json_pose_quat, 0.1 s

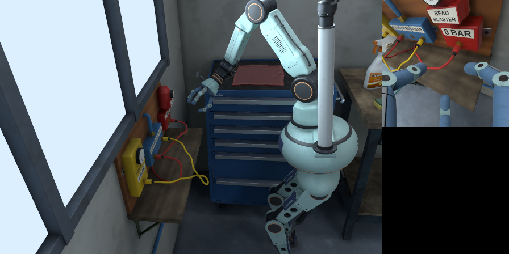R 494 -26 988, 56 61 -55, 15 -73 -66, 67, tips 0 -41 147, 36 21 147, -36 21 147. Camera 75 1335 1753, 27 -80 -53, -96 -27 -7
{"arm": {"position": [0.494, -0.026, 0.988], "rotation": [0.363, -0.880, 0.041, -0.302], "gripper": 0.067, "thumb": [0.000, -0.041, 0.147], "index": [0.036, 0.021, 0.147], "middle": [-0.036, 0.021, 0.147]}}

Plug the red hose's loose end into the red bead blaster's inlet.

{"arm": {"position": [0.490, -0.027, 0.993], "rotation": [0.364, -0.881, 0.040, -0.301], "thumb": [0.000, -0.042, 0.147], "index": [0.036, 0.021, 0.146], "middle": [-0.036, 0.020, 0.147]}}
